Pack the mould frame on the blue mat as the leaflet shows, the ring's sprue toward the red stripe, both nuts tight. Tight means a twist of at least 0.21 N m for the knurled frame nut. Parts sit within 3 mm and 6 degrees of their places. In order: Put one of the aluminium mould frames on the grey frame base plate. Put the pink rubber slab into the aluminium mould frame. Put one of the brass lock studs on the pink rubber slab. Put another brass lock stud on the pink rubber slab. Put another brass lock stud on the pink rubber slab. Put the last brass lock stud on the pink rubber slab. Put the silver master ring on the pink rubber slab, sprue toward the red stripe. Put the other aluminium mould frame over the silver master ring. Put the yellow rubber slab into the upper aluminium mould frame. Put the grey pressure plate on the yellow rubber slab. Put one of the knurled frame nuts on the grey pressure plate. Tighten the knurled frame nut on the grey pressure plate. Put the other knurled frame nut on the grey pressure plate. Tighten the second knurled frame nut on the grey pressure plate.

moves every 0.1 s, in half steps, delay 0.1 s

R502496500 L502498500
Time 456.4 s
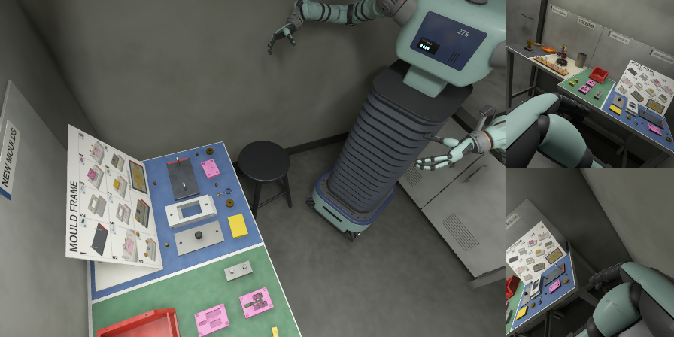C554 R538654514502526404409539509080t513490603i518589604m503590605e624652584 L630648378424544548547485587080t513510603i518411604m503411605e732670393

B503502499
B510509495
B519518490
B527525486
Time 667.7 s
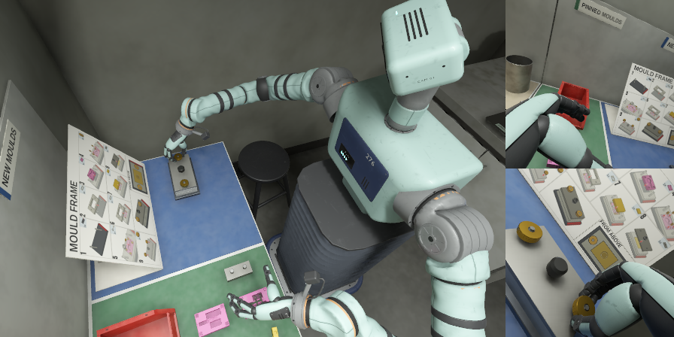C554 R442705410501600501409502459021t512522604i520555606m505556605e521668463 L507664290451544575579485560080t513510603i518411604m503411605e610670243

R502496500502612502500
R502496500502612502500e481556397
R502496500502612502500
R500494500502612502500
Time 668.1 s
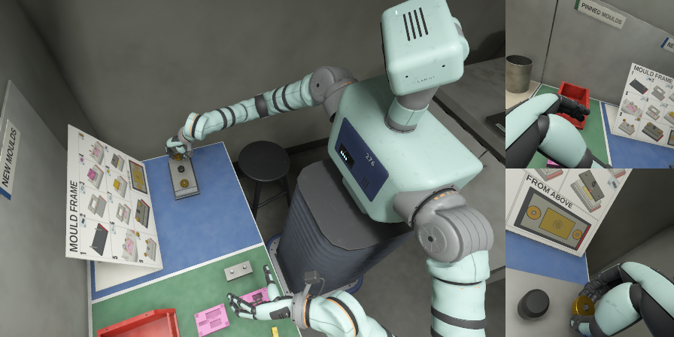C554 R442705410501600499408501540021t513522604i520555606m505556605e519678448 L507664290451544575579485560080t513510603i518411604m503411605e610670243

R500494500502612502500
R502494500502608500500
R504494498502596500500
R504496498502570500500t502509498i500497499m500496498e481466395
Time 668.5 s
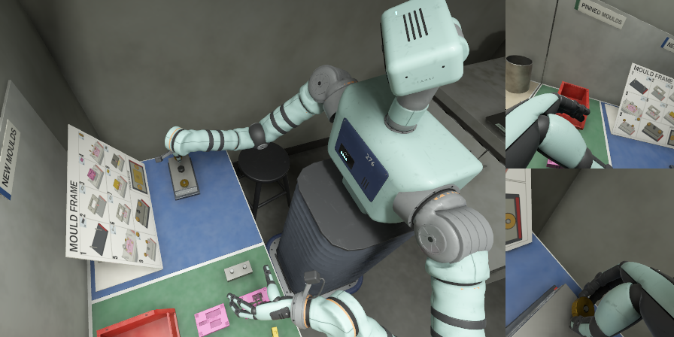C554 R441705411500600498469502595021t512521604i520554606m505555605e515683416 L507664290451544575579485560080t513510603i518411604m503411605e610670243

R504496498502512500500t501503500i500499500m500498500
R504496498502454500500t500499500i500501500m500500499
R502496502502418500500t499497500m500500499e524534598
R502496500500398500500t499497500i499501500m500501500
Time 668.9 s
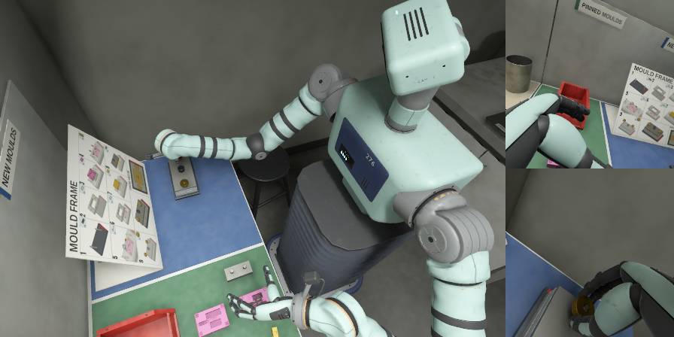C554 R442705410500600499480501598022t513521604i520556606m505557606e515682408 L507664289451544575579485560080t513510603i518411604m503411605e610670244

R502498500500392500500t499497500i500502500m500502500e521500650
R502498500498390500500t500495500i500506499m500506500
R504498500498390498500t500497500i500507499m500506500
R502496500498390498500i500505499m500504500
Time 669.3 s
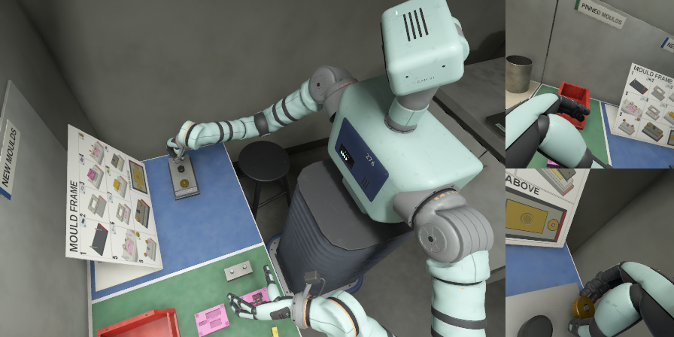C554 R442705410500600501416500554029t512517604i520559606m505559605e520683438 L507664290451544575579485560080t513510603i518411604m503411605e610670243

R500496502496390500500i500502500m500501500
R500494502496390500500
R500492504496390500500i500499500
R500494504496392500500t500501500
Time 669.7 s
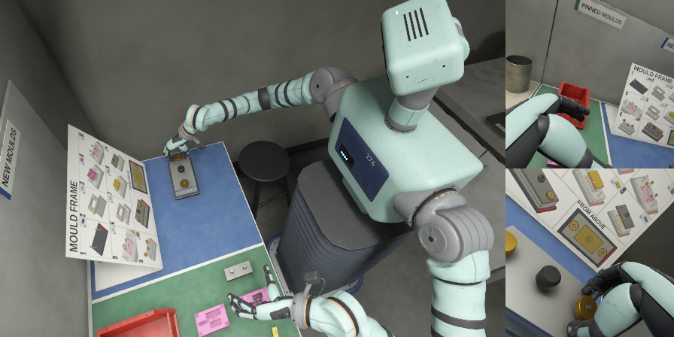C554 R442705410501600502404502473035t512515604i520563605m505563605e522672460 L507664290451544575579485560080t513510603i518411604m503411605e610670243

R498494502496392502500e470474494
R496492502498390502500
R498492500498390500500
R500494500498392500500t500503500i500498500m500497500
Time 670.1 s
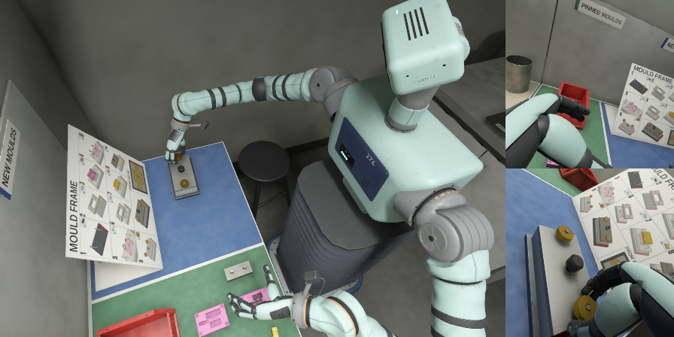C554 R442705410500600501456501410034t513516604i520563605m505563605e517665460 L507664290451544575579485560080t513510603i518411604m503411605e610670243

R500494500498392500500t500505500i500496500m500495500
R502494498500392500500i500496500m500495500
R502494498502406500500t500504500i500496500m500495500
R502494498502430500500t500499500i500496500m500495500
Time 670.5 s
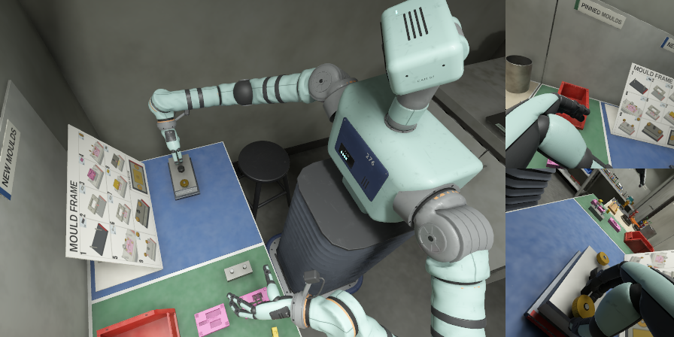C554 R442705410500600499536500407027t513520604i520559605m505559605e502657445 L507664290451544575579485560080t513510603i518411604m503411605e610670243

R502494498502488500500i500496500m500495500
R502496500502546500500i500496500m500494500
R504496504502584500500i500496500m500494500
R504498504500604500500t500503500i499500500m500499499e569546583
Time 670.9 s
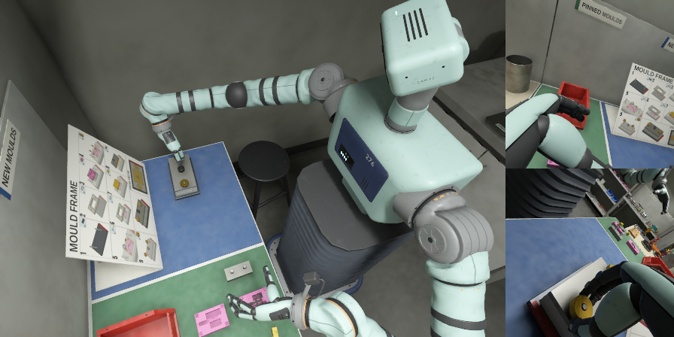C554 R442705410500600500547500412024t512518605i520555605m505554606e499656442 L507664289451544575579485560080t513510603i518411604m503411605e610670243

R502498502500610502500t501508499i500499500m500497498
R500498502500610502500t501511498i499497499m499494497
R500498502498612502500t501511498i500495499m499492497
R500496502498612502500t501511497i499494498m499490496e548516539
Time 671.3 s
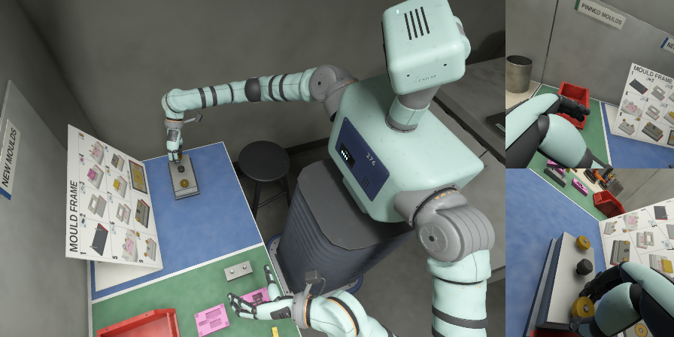C554 R442705410500600502470502405022t512520605i520555605m506555606e514663459 L507664290451544575579485560080t513510603i518411604m503411605e610670244

R502496502498610502500m500490497
R502496500500612502500
R502496500500612502500t500510498m500491497e506540468
R502496500500612502500
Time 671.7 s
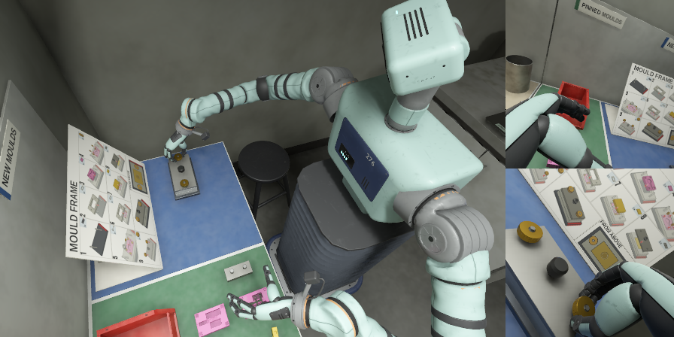C554 R442705410501600501409502459021t512521604i520554605m506555606e521667464 L507664289451544575579485560080t513510603i518411604m503411605e610670243

R502496500500612502500
R502496500500612502500
R504494500502612502500
R502494500502612502500
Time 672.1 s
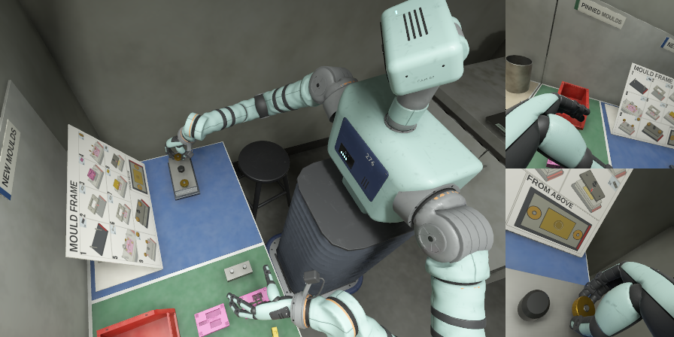C554 R442705410501600499408502540021t512521604i520554605m506555606e519678448 L507664290451544575579485560080t513510603i518411604m503411605e610670243

R502494500502612502500
R504494500502610502500e480502334
R504494498502596500500
R506496496504576498500
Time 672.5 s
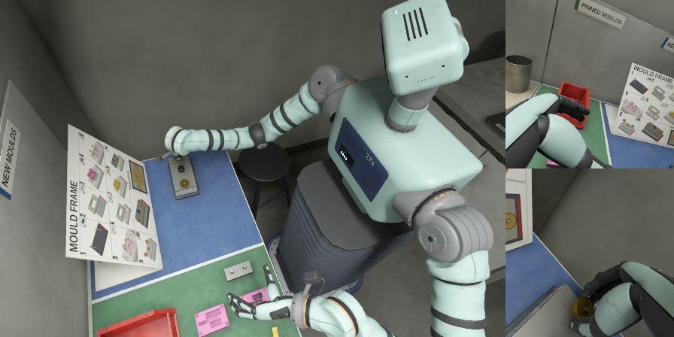C554 R441705411500600498468502595021t512520605i520553605m506555606e515683416 L507664290451544575579485560080t513510603i518411604m503411605e610670243

R506496496504544500500e484474437
hold
hold
hold
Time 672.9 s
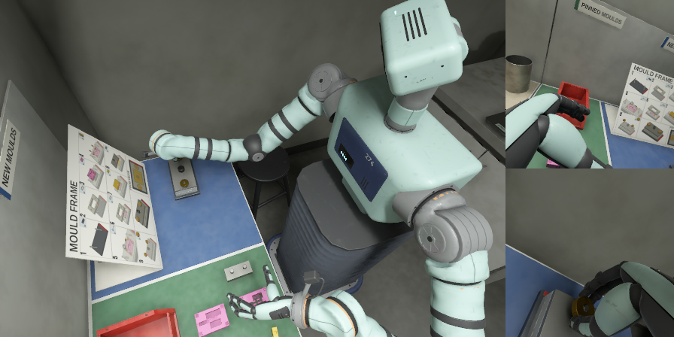C554 R442705411501600500503500600021t513521605i520554605m506555606e512679401 L507664290451544575579485560080t513510603i518411604m503411605e610670243

R502496500500500500500
hold
hold
hold
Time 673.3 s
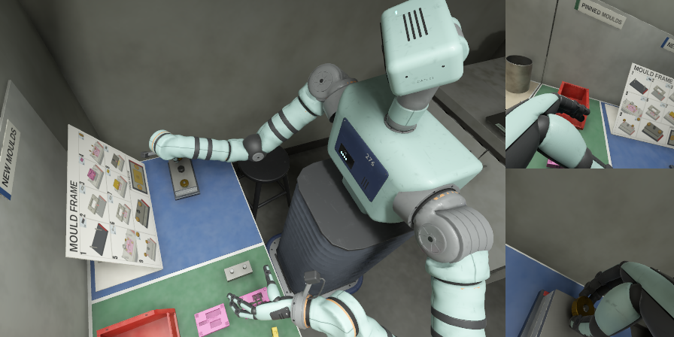C554 R442705411501600500503500600021t513521605i520554605m506555606e512679402 L507664290451544575579485560080t513510603i518411604m503411605e610670243

R502496500500500500500
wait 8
R502496500500472502500t499505499i500497499m500494498
R504496498500438502500t500501500i500499500m500499500
R504494498500414502500t500499500i500501500m500501500e528534602
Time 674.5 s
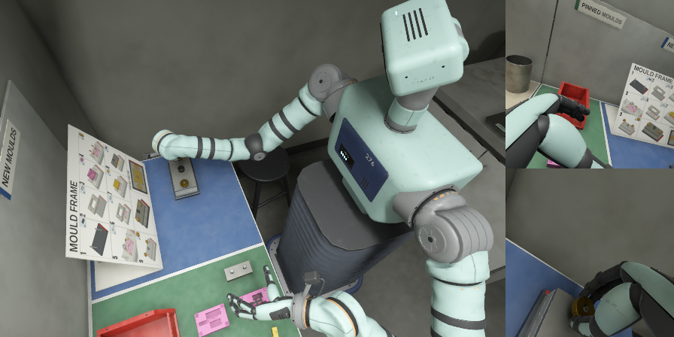C554 R442705411500600500488500599021t513521605i520554605m506555606e513680404 L507664289451544575579485560080t513510603i518411604m503411605e610670243

R502496500500398500500t500498500i500501500m500501500
R502498500498392498500t500498500i500502500m500502500
R502498500498390498500t500497500i500502500m500502500e515474649
R502498500498390500500t500495500i500506500m500507499
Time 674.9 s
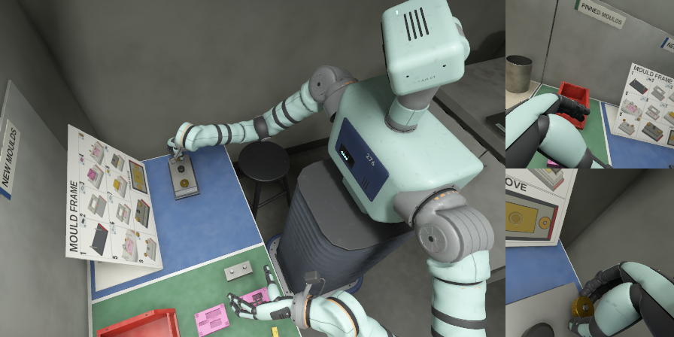C554 R442705410500600501422500562026t513519605i520558605m506559607e519685430 L507664290451544575579485560080t513510603i518411604m503411605e610670243

R502498502498390500500t500497500m500506498
R502496502498390500500i500504500m500503499
R502494502496392500500
R500492504496390500500m500499500
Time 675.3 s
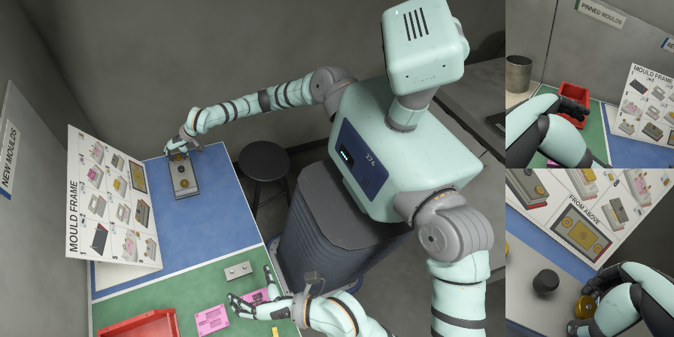C554 R443706410501600502401501483035t513516605i520563605m506564606e522675457 L507664290451544575579485560080t513510603i518411604m503411605e610670243

R498494506498392500500e483462521
R496494504498392500500
R496494502498392500500
R498492502498392500500e443482450
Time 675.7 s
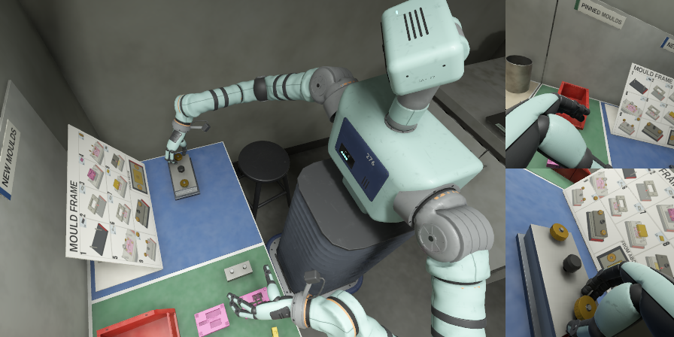C554 R442706410500600502446502416034t513515605i520563605m506563605e519666463 L507664290451544575579485560080t513510603i518411604m503411605e610670243

R500492500498390500500t500504500i500497500m500497500e432480432
R500494498498390500500t500506500i500495500m500495500
R500494498500394500500i500495500m500495500
R502494498500406500500t499505500i500495500m500495500
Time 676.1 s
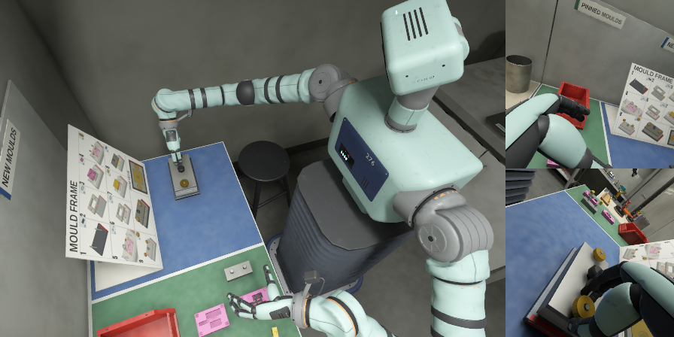C554 R442705410500600500526500403027t513519605i520559605m506560605e506661450 L507664290451544575579485560080t513510603i518411604m503411605e610670243

R502494498502428500500t499500500i500495500m500495500
R502494498502488500500i500495500m500495500
R504496500502548500500i500499500
R504496504502584500500t501507498i499499499m500499499
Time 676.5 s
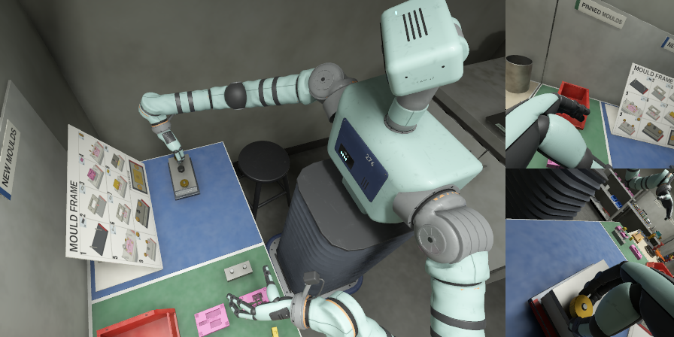C554 R442705410500600500553500415023t512519605i521555606m506554606e497654438 L507664289451544575579485560080t513510603i518411604m503411605e610670243

R504496504500602500500t502512497i499498499m500498498
R502498502500610500500t503515497i499496499m499496498
R502498500500612500500i499495499m499494498
R502496498498612502500t503511498m499493498e561520554
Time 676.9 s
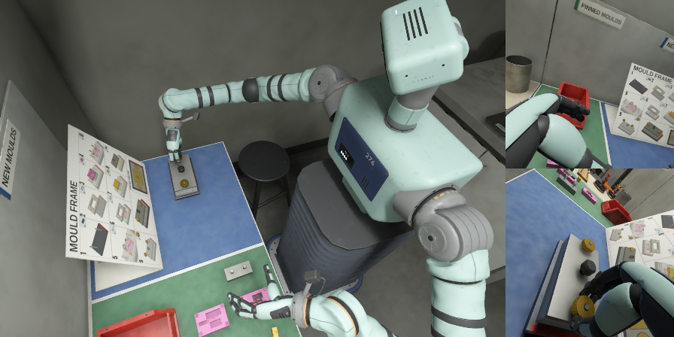C554 R442705410501600502480502402021t512522604i520555605m505556605e510662455 L507664290451544575579485560080t513510603i518411604m503411605e610670243

R500496498498610502500m500492497
R500496500500610502500e533518518
R502498500500612502500
R502496498498612502500
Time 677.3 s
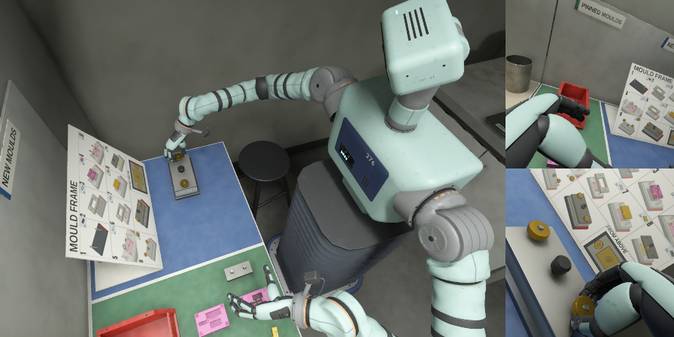C554 R442705410501600501414502449021t513522605i520555605m505556605e520665464 L507664290451544575579485560080t513510603i518411604m503411605e610670243

R502496498500610502500
R502496500500612502500e487554421
R502496500502612502500
R502496500502612502500
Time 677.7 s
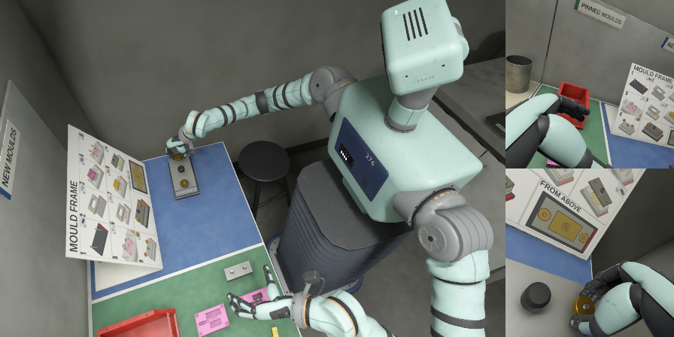C554 R442705410502600499405502530021t514522605i520556605m505556605e520674454 L507664290451544575579485560080t513510603i518411604m503411605e610670243

R500494500502612502500
R500494500502614502500
R502494500502610502500
R502494498504596500500e477480354
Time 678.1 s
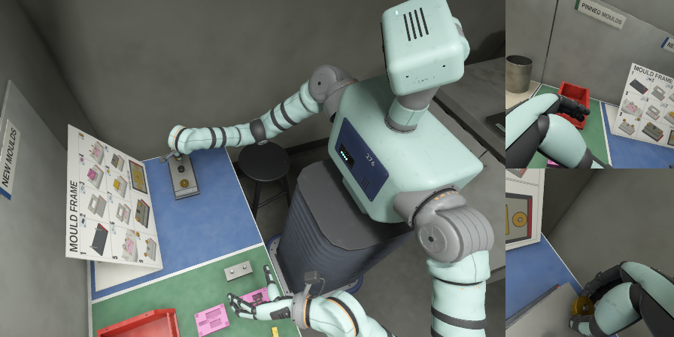C554 R442705410500600498459502591021t513521605i520555605m505555605e516683425 L507664290451544575579485560080t513510603i518411604m503411605e610670243

R504496498504572498500t500509498i500497499m500495498e479470386
R504496498504514500500t500503500i500499500m500498500
R504494498502454502500t500499500i500501500m500500499
R502494502500416502500t500498500m500500499
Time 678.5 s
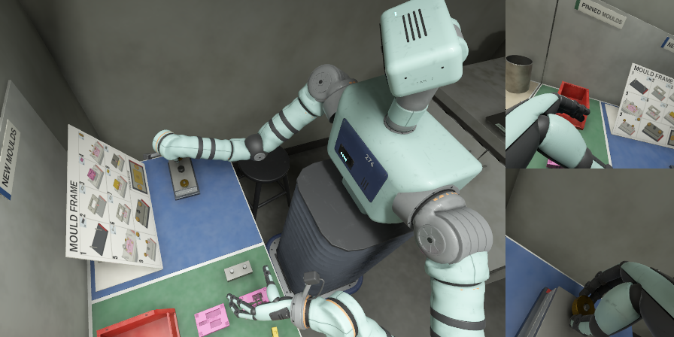C554 R442705410500600499487501599022t513522605i520556606m505557606e514681404 L507664289451544575579485560080t513510603i518411604m503411605e610670243

R502496502500398500500t500497500i500501500m500501500
R502498500500392500500t500497500i500502500m500502500e521498648
R502500500500390500500t500495500i500506500m500505500
R502500500500390498500m500505499
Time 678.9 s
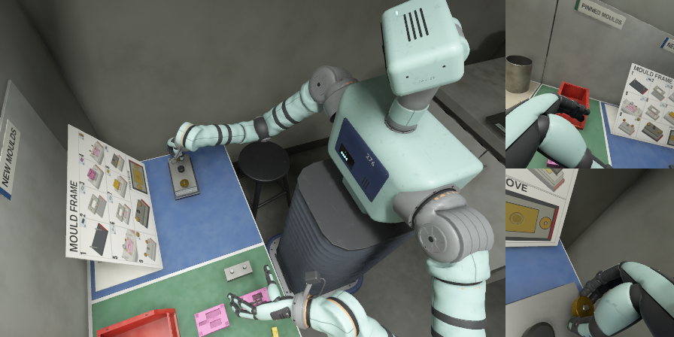C554 R442705410500600501422500562027t514518605i520558606m505559606e519685430 L507664290451544575579485560080t513510603i518411604m503411605e610670243

R502496502498392498500t499498500
R502494502496390500500i500501500m500501500
R500494502496390500500
R498494504496392500500
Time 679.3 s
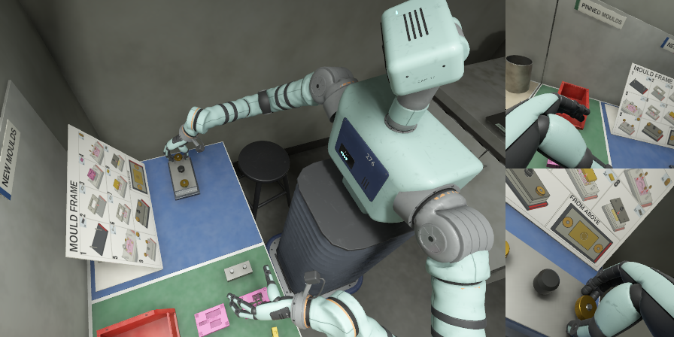C554 R443706410501600502402501482035t513515605i520563606m505563605e523676456 L507664290451544575579485560080t513510603i518411604m503411605e610670243

R498494506496392500500
R496494504496392500500e470472496
R496494502498392500500
R498494500498392502500
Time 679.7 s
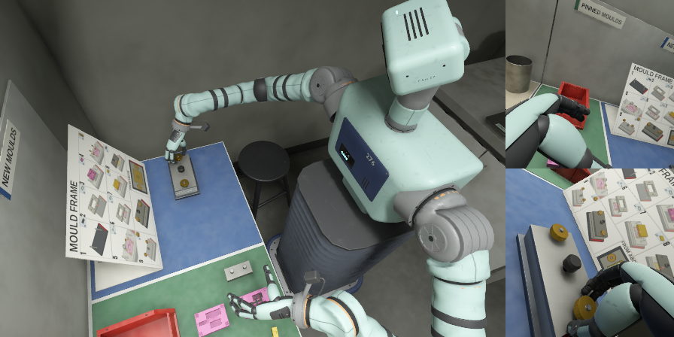C554 R442706410501600501447502415034t513516605i520563606m505563605e519666462 L507664290451544575579485560080t513510603i518411604m503411605e610670243

R500494500498392500500t500505500i500496500m500497500
R502494500498390500500t500507500i500494500m500495500
R502494498500392500500i500494500m500495500
R500494498500406500500t500506500i500494500m500495500
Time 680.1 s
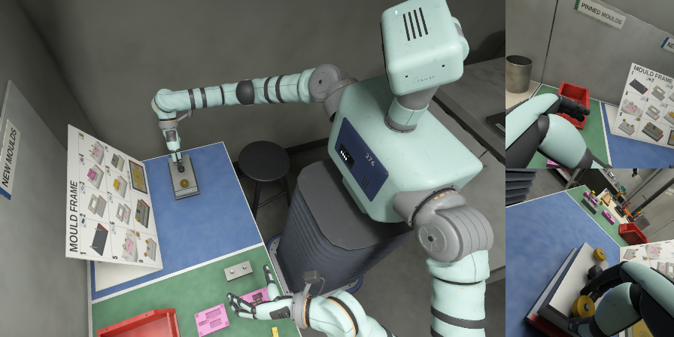C554 R442706410500600500527500404026t513520605i520559606m505559605e505660450 L507664290451544575579485560080t513510603i518411604m503411605e610670243

R500492498500430500500t499501499i500494499m500495500
R502494498502488500500i500498499m500495500
R504496500504548500500t500503499i500497499m500500499
R506496502502584500500t501509498i499497499m500500499
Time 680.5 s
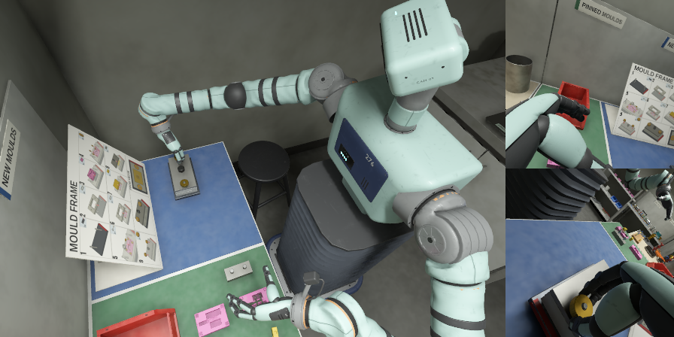C554 R442705410500600500553500415023t512519605i521555605m505554605e497654438 L507664289451544575579485560080t513510603i518411604m503411605e610670243

R504496504500602500500t502514497i499495499m500498498e569546583
R502498502500610502500t504516497i499495499m500496499
R502496498500612502500t505513498i499494499
R504496498498612502500t505512497i499493498
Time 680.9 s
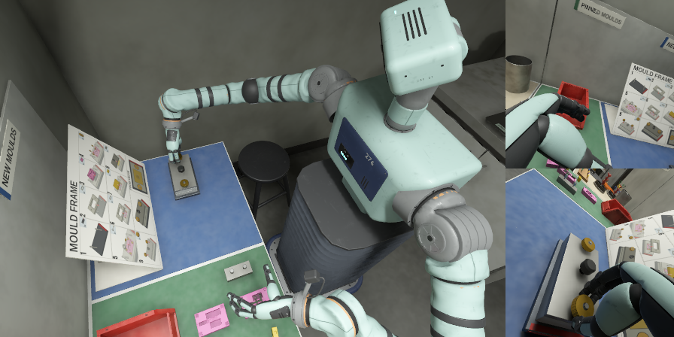C554 R442705410500600502480502402020t511522604i520556606m506556605e510663455 L507664290451544575579485560080t513510603i518411604m503411605e610670243

R504498498498612502500m500495498e550518537
R504496498498610502500
R504496496498610502500
R502496496500610502500e506540468
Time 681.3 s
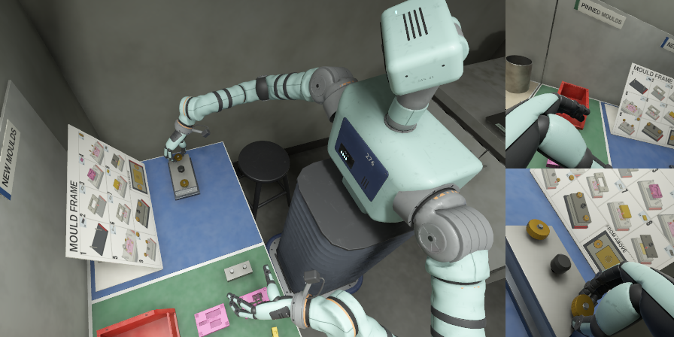C554 R442705411501600501414502449020t511523604i521556605m506556605e521666464 L507664290451544575579485560080t513510603i518411604m503411605e610670243

R502496496500612502500
R502496496500614502500t506512497
R500496496500612502500
R500494496502612502500
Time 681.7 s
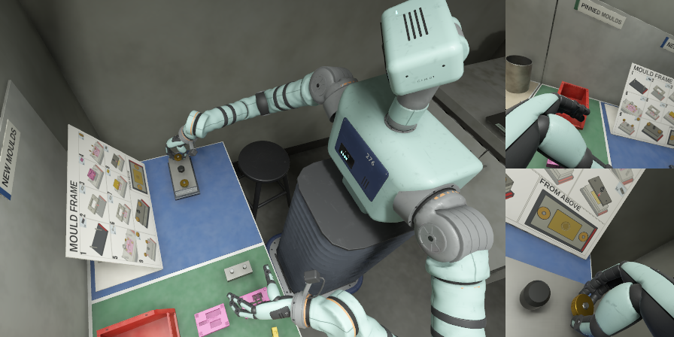C554 R442705411502600500405502530020t512522604i521556605m506555605e520675454 L507664290451544575579485560080t513510603i518411604m503411605e610670243

R500494496502612502500
R498494498502612502500
R498494498502610502500e480498334
R500494496502596502500
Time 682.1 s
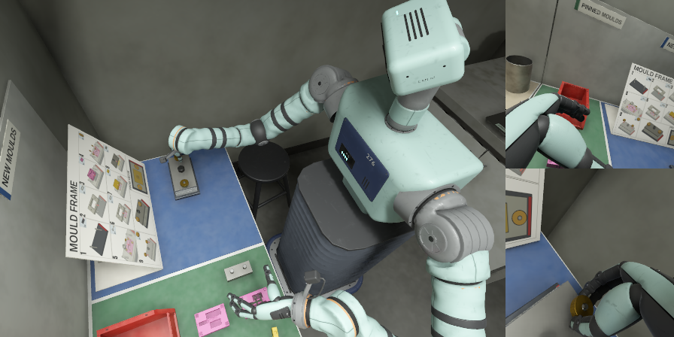C554 R442705411501600499459502591021t512521605i520555605m506554604e517684424 L507664290451544575579485560080t513510603i518411604m503411605e610670243

R502496496502576500500
R502496498504544500500e482472439
hold
hold
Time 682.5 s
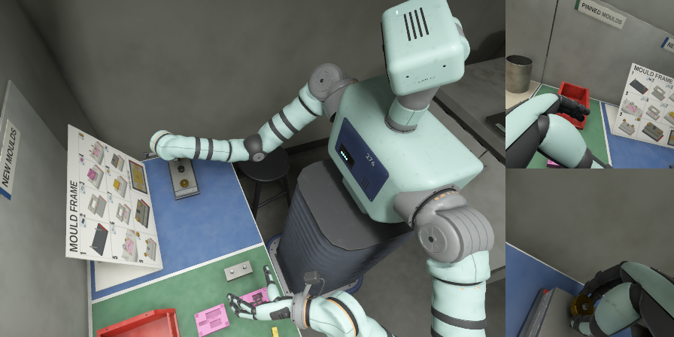C554 R442705410501600500503500600021t513522604i521556605m506555605e513679402 L507664289451544575579485560080t513510603i518411604m503411605e610670243

R500496500500502502500
hold
hold
R498496500500470502500t503508498i499494499m499496499
